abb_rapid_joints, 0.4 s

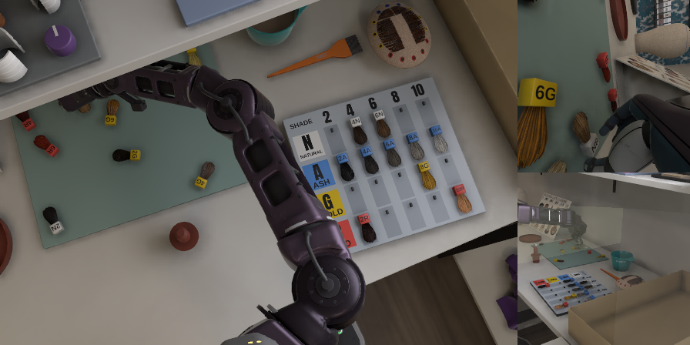R joints 78 29 -107 50 136 -22 -100, 697 -160 31, 59 -13 -80, 23 97 0, 18, tips 13 18 105, 13 61 105, 6 36 62, -9 34 55, -18 33 49. Torso joints 598. Base. Camera 128 -84 1130, 15 -17 -97, -75 -66 0
MoveAbsJ [78.4,29.3,-106.7,49.6,136.2,-22.0,-100.2], vmax, fine, tool0;
g_MoveTo 18.3;
Set_thumb [12.6,17.6,104.6];
Set_index [12.8,60.9,105.2];
Set_middle [5.5,36.2,62.2];
Set_ring [-8.6,33.9,55.2];
Set_little [-18.5,33.5,49.3];
Set_torso [597.6];
Set_base [0.0,0.0,0.0];

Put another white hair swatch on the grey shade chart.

MoveAbsJ [76.6,28.7,-104.9,47.9,136.1,-22.4,-101.9], vmax, fine, tool0;
g_MoveTo 6.6;
Set_thumb [12.7,25.8,104.6];
Set_index [12.8,52.2,105.3];
Set_middle [5.5,36.2,62.4];
Set_ring [-8.6,33.9,54.7];
Set_little [-17.9,33.0,49.8];
Set_base [0.1,-0.1,0.0];
